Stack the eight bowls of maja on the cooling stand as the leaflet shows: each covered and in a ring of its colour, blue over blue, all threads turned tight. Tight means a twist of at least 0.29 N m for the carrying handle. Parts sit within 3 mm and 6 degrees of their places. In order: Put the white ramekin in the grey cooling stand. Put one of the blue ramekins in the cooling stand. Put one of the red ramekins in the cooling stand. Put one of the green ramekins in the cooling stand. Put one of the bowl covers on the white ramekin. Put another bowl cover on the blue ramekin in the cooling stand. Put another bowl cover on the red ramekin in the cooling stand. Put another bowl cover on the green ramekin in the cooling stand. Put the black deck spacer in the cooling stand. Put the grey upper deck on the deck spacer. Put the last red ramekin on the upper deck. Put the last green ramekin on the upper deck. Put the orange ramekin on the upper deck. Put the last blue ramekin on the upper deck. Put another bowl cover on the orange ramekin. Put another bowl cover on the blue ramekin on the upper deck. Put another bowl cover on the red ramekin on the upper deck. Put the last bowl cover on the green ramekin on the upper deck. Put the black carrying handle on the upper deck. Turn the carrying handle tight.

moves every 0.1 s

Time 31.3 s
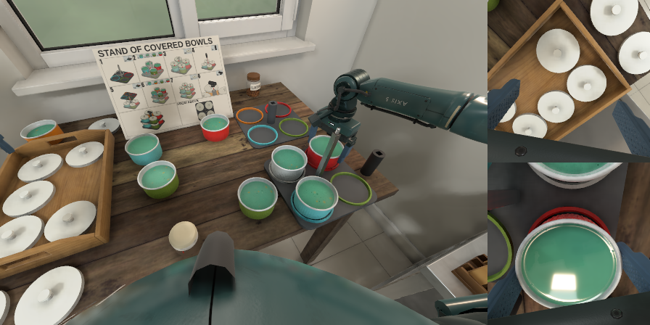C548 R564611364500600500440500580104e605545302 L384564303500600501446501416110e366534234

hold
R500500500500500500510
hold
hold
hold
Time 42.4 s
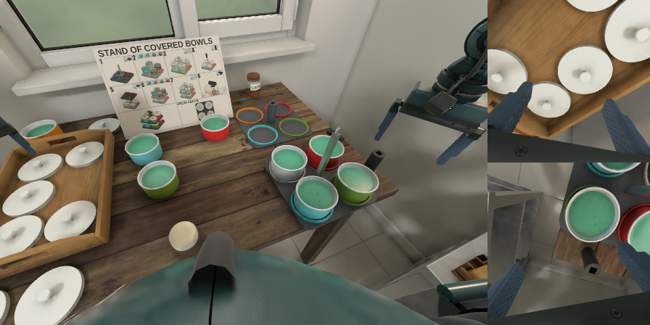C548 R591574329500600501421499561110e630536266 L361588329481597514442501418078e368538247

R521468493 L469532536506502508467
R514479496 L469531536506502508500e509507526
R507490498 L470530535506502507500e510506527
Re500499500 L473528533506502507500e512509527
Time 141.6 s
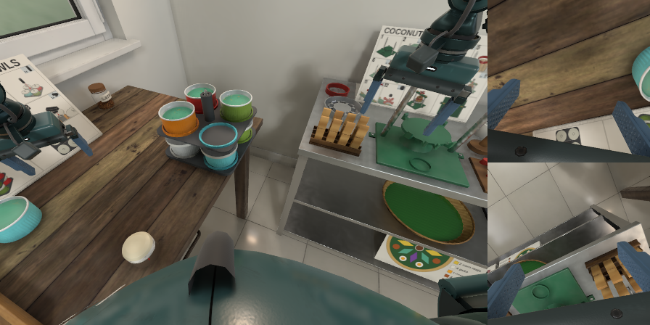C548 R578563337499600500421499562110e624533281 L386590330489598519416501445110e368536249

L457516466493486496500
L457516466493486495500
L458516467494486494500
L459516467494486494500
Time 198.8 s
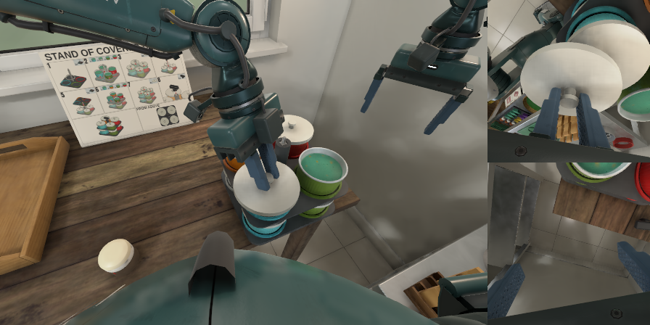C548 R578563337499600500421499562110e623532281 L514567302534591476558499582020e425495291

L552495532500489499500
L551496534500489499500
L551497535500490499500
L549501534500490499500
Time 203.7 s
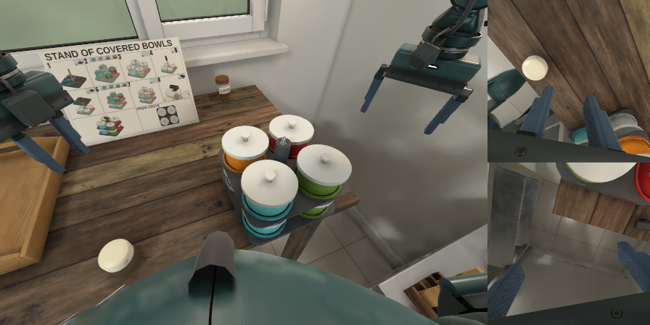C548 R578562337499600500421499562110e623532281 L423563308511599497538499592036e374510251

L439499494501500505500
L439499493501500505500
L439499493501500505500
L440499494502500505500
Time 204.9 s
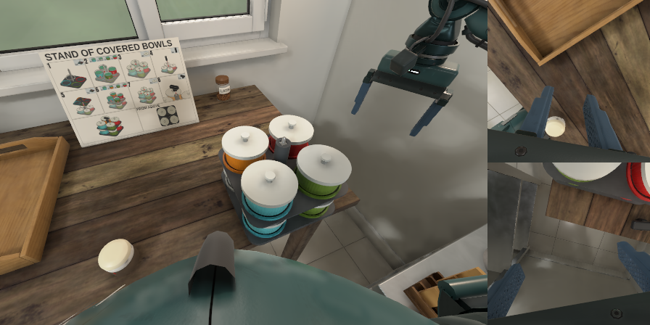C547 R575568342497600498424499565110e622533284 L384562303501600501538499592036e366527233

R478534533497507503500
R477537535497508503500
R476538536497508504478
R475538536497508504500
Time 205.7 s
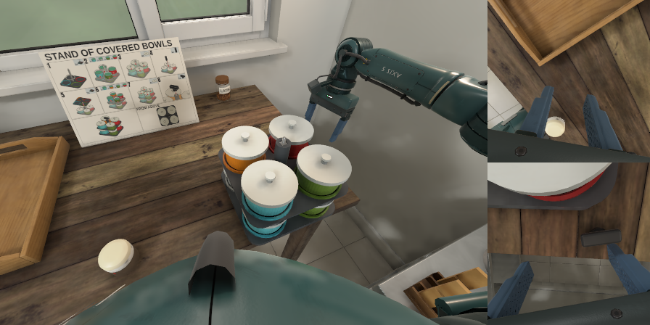C548 R555598371486598490440500580088e597544307 L384562303500600501538499592036e366527233

R480532531499507503500
R484524523499505502500
R491514514500504502500
R496506507
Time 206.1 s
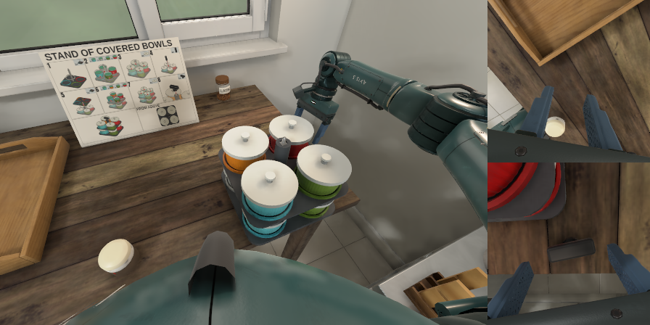C548 R549607379482598489446500584088e583548314 L384562303500600501538499592036e366527233

hold
hold
R500499500
R499504500
R497513499
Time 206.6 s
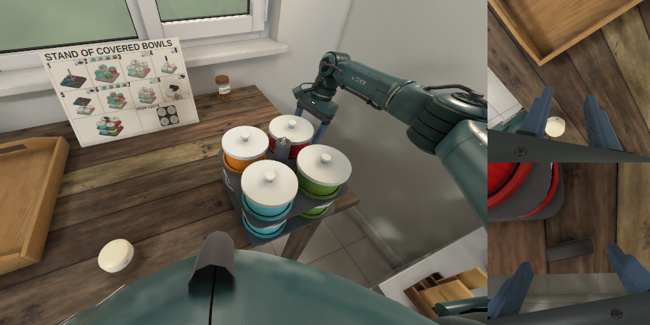C548 R549607380482598489446499584088e582549314 L384562303500600501538499592036e366527233

R496521498500499500500
R496522497
R497517498500499500467
R498509499
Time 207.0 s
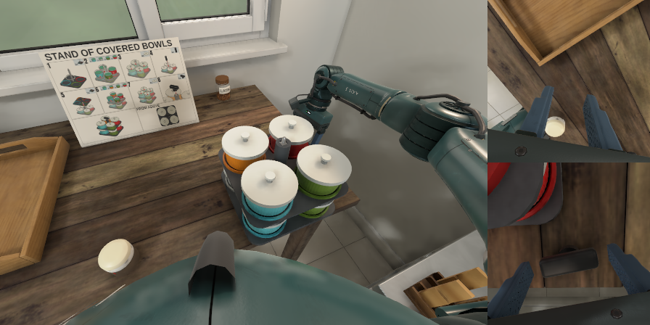C548 R547616379482598489445499584086e581553314 L384562303500600501538499592036e366527233

hold
R500500500
hold
hold
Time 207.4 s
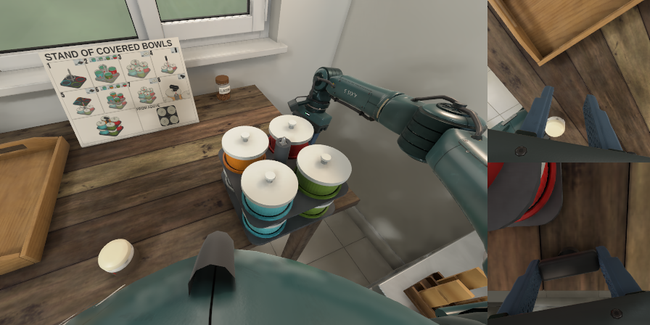C548 R547617379482598489445499584063e580553314 L384562303500600501538499592036e366527233

R500494500
R500483500
R500468500
R500453500
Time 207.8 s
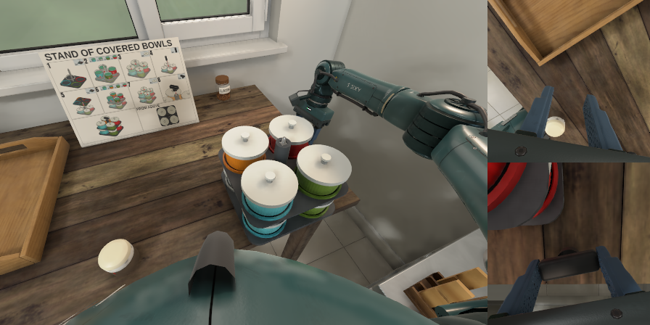C548 R547610379482598489445499584063e582550314 L384562303501600501538499592036e366527233

R500443500
R500439500
R498441497
R495442491500498500500
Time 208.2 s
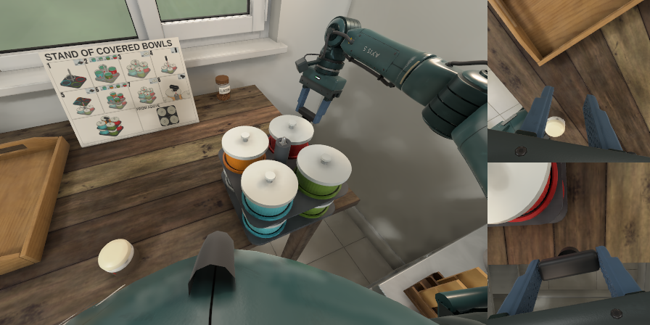C548 R547586378482598489445499584063e584539314 L384562303500600501538499592036e366527233

R489448481500496500500
R482458468500493500500e516481493
R476472457499491500500
R473481450499490500500
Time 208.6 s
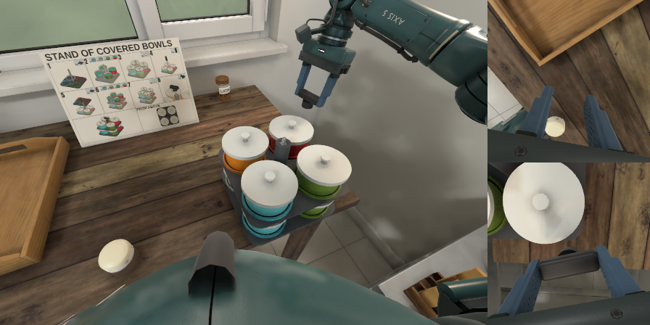C548 R542569369483598489439499580063e590532311 L384562303501600501538499592036e366527233

R471487448499489500500
R471488448499489500500
R470489449499489500500
R471489449499489500500
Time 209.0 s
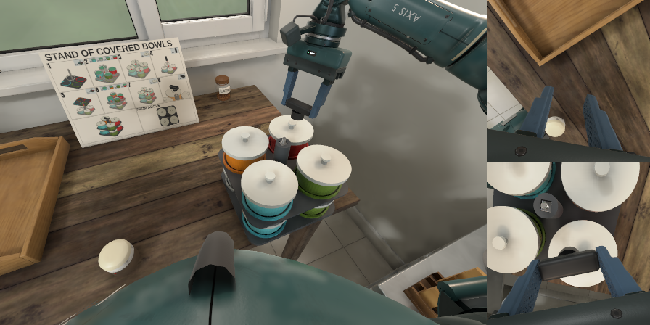C548 R529563345486598486427499568063e594531309 L384563303501600501538499592036e366527233

R475494456499490501500
R483504471499493501500
R491510485
R496507494499499500500
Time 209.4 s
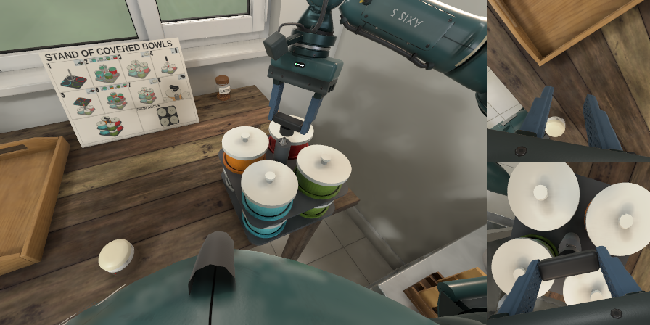C548 R522563331487598484420500560063e594531309 L384563303501600501538499592036e366527233

hold
hold
hold
hold
R500501500
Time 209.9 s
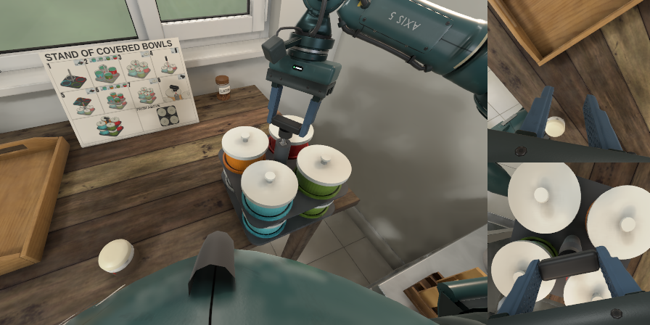C548 R521564331487598484420500560063e594532309 L384563303500600501538499592036e366527233

R500503501
R500505501500500501500
R500505501499500501500
R500505500
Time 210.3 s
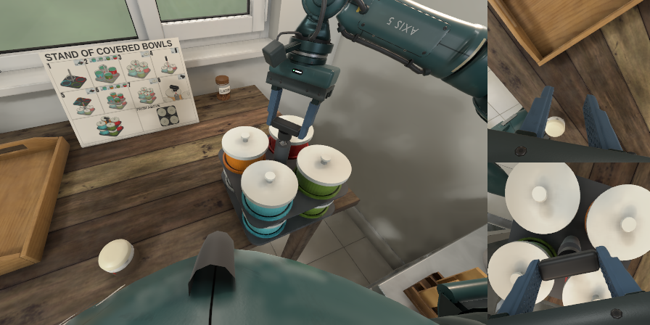C548 R521565331486598483420499560063e594533309 L384563303500600501538499592036e366527233

R500505500
R500506500
R500505500
R500505500
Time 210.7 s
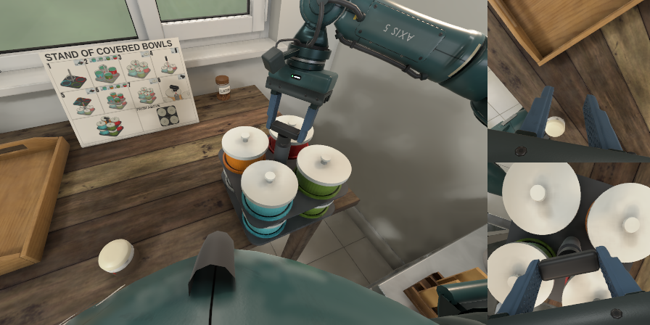C548 R521568331486598483420500560063e594534309 L384563303500600501538499592036e366527233

R500505500
R500505500
R500500500
hold
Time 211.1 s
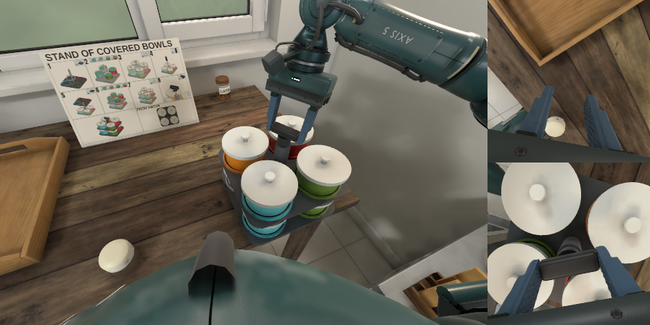C548 R521568331487598483420500560063e595534309 L384563303500600501538499592036e366527233

hold
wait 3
R500500501500517500500
R499500501500536500500
R499500501500549500500
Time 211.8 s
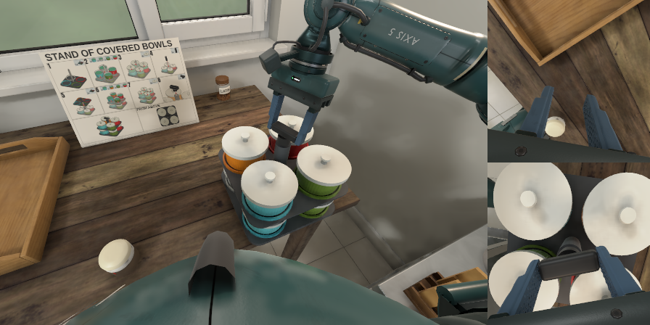C547 R521568331483598486437500577063e597534308 L384563303501600501538499592036e366527233

R499500501500554500500
R499500501500556500500
R500500502500556500500
R500500502500557500500e506491495
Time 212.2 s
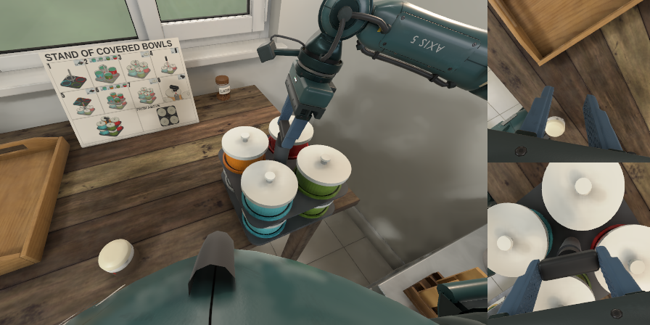C548 R521568332478597502509500600063e602533305 L384563303500600501538499592036e366527233

R500500502500557500500
R500500501500557500500
R500500501500557500500
R500500501499557500500e488486506
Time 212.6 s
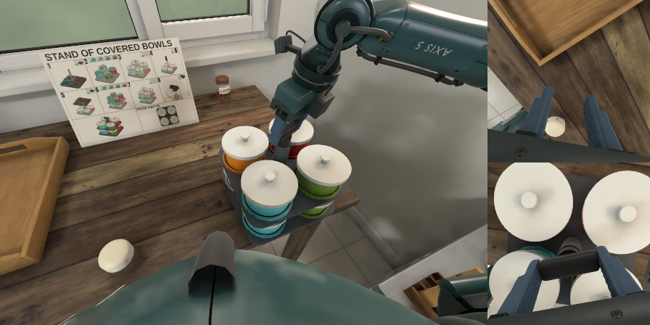C548 R521568332486597517579500562063e601529305 L384562303500600501538499592036e366527233

R500501501499557500500
R501501501500558500500
R501501500499558500500
R500501500499557500500
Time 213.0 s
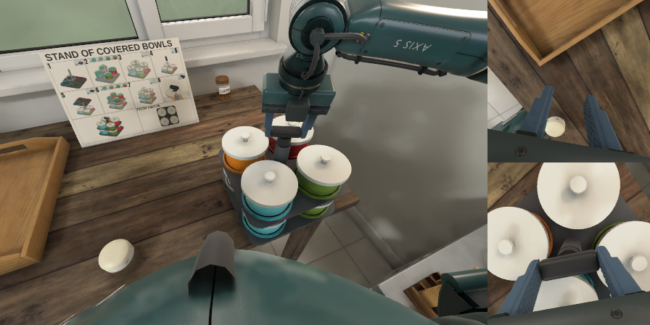C547 R522569332503598522599501485063e594524308 L384562303500600501538499592036e366527233

R500501500500557500500
R500501500499557500500e480486506
R500501500499557500500e483481503
R500501500500552500500e485478500
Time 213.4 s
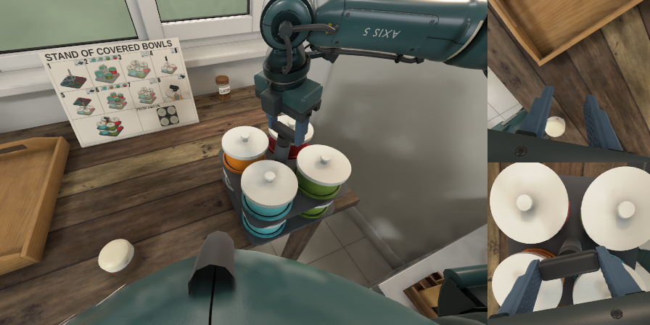C547 R522569332516598514565500424063e587519311 L384562303500600501538499592036e366527233

R499501500500544500513e489482499
R499501500500527500500
hold
R499500501500502500500
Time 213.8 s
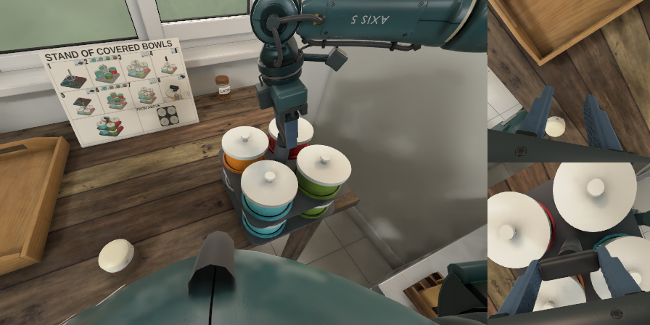C547 R522569332521598504518500402063e584514310 L384563303500600501538499592036e366527233

hold
hold
R500500500500497501500
R500500500499483502500
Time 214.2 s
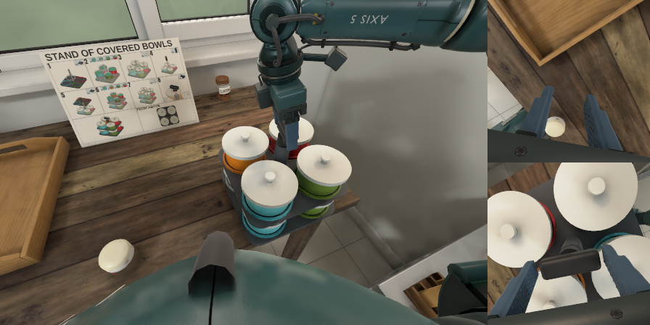C548 R522569332521598504518500402076e584514310 L384563303501600501538499592036e366527233

R500501500499468502500
R500501500499456502500
R500500500498450503500
R499500500497448503500
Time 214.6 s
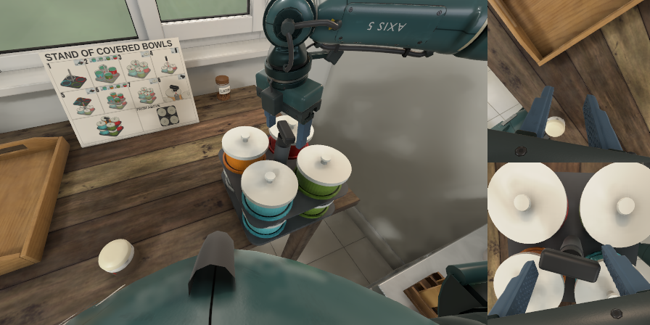C548 R522569332512599512569501428076e589517309 L384563303501600501538499592036e366527233

R499500500497447502500e514508495
R499500500497447501500
R499500500497447501500
R500500500497447500500
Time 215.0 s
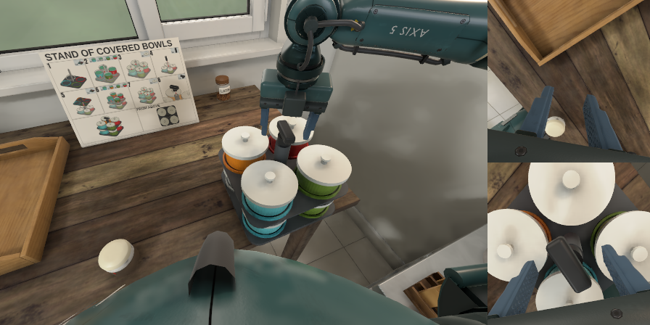C547 R522569332500599513600501495076e595521307 L384562303501600501538499592036e366527233

R500500500497447499500
R500500500497447499500e503504499
R500500500497447498500
R500500499497447498500
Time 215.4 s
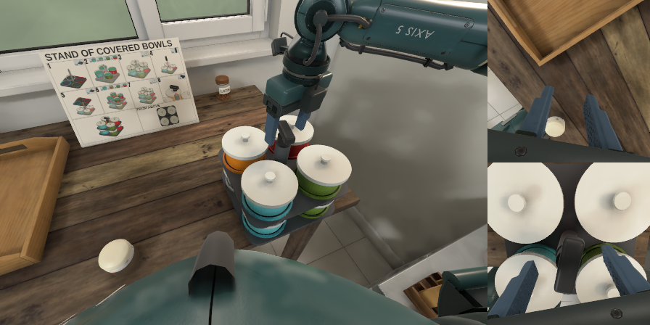C548 R522569332495600507582500557076e596523307 L384562303501600501538499592036e366527233

R500500499498447497500
R500501499498447497500
R500500500499447496500
R500500500500452497500
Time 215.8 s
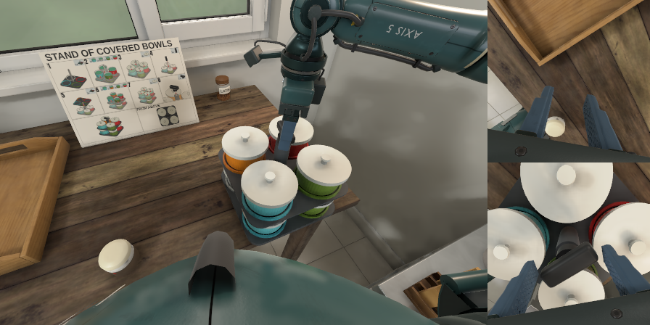C548 R522569332497600500510500599076e594526308 L384563303500600501538499592036e366527233

R500500500501459497500
R500500500500475498500
R500500500500490499500
hold
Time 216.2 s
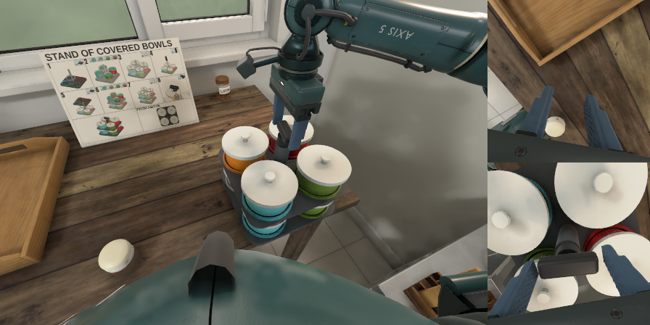C548 R522569332500600500472500596076e593527309 L384563303501600501538499592036e366527233

hold
hold
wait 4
R500501500500500500479
hold
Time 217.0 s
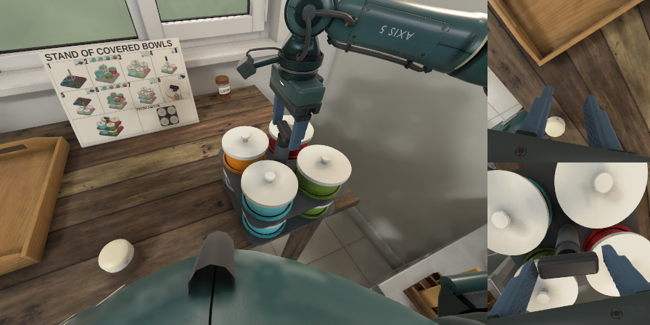C548 R522569332500600500472500596076e593527309 L384563303500600501538499592036e366527233

hold
R500500501
hold
hold
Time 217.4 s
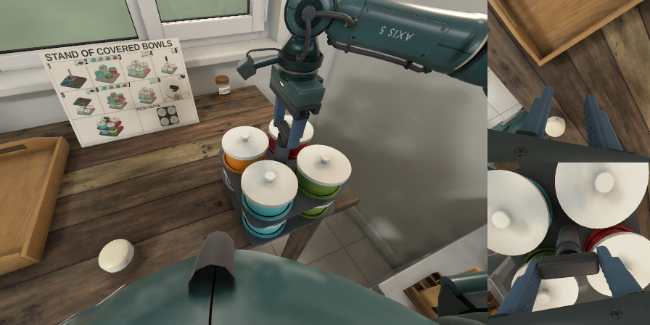C547 R522569332500600500472500596065e593527309 L384563303500600501538499592036e366527233

R500500501500509500500
R500500501500525500500e502494498
R500500501500540500500
R500500501500549500500
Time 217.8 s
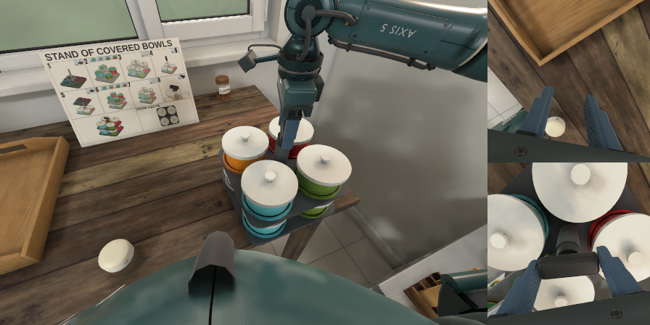C547 R522569332500600500511500599065e593525309 L384562303501600501538499592036e366527233

R500500501500553500500
R500499501500555500500
R500499501500554500500
R500499501500554500500e501492498
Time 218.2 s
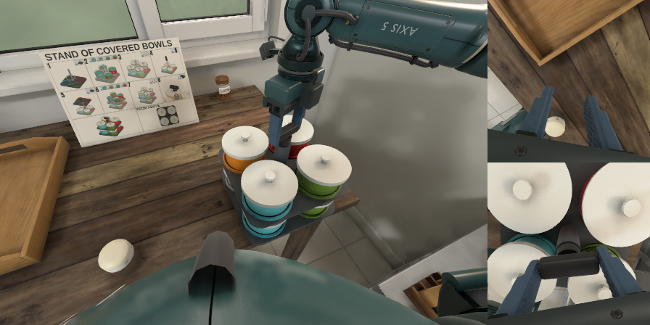C547 R522569332500600500571500571065e593524309 L384562303500600501538499592036e366527233

R500499501500555500500
R500499501500555500500
R500499501500555500500
R500499501500554500500
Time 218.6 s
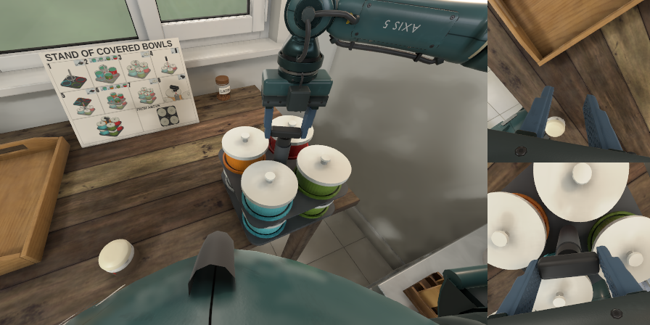C547 R522569332499600500600501491065e593521308 L384563303500600501538499592036e366527233

R500499501500554500500e499491498
R500499501500554500500
R500499501500555500500
R500499501500555500500
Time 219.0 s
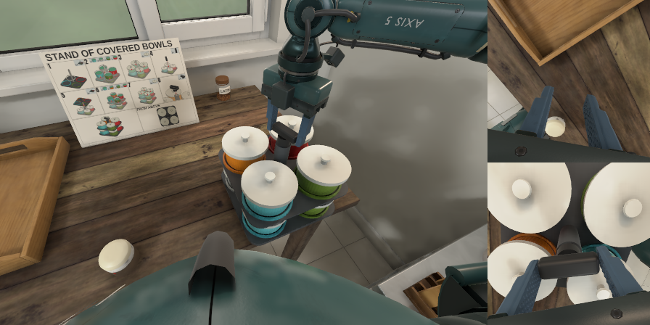C547 R522569332499600500564500424065e593518307 L384563303501600501538499592036e366527233

R500499501500551500500
R500499501500547500500
R500499501500535500511
R500499501500517500500
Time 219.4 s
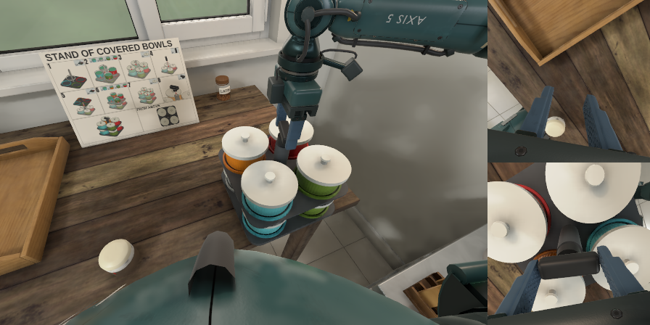C548 R522569332499600500512500401071e593517307 L384563303501600501538499592036e366527233

hold
hold
R500500500500491500500
R500500500500476500500e500500500
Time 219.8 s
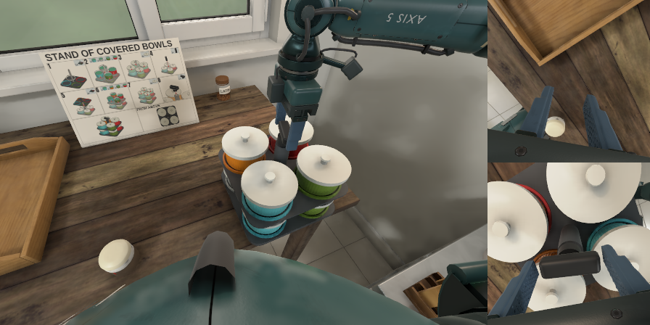C548 R522569332499600500520500402076e593517307 L384563303500600501538499592036e366527233

R500500500500462500500
R500500500500454500500
R500500500500450500500
R500500500500449500500
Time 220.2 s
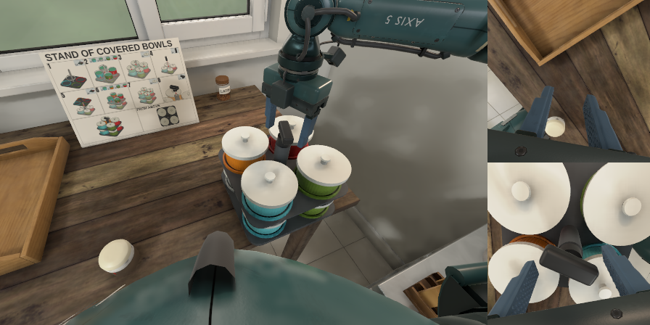C548 R522569332499600500570500428076e593518307 L384563303500600501538499592036e366527233

R500500500500449500500
R500500500500448500500
R500500500500448500500e500504501
R500500500500449500500
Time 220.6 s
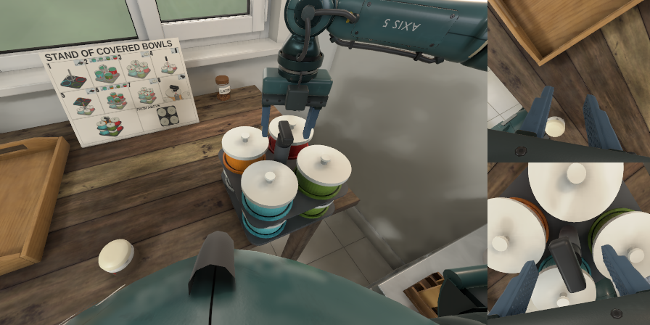C548 R522569332500600500600500494076e593521308 L384563303500600501538499592036e366527233

R500500500500449500500
R500500500500448500500
R500501500500448500500
R499500500500449501500e501503500
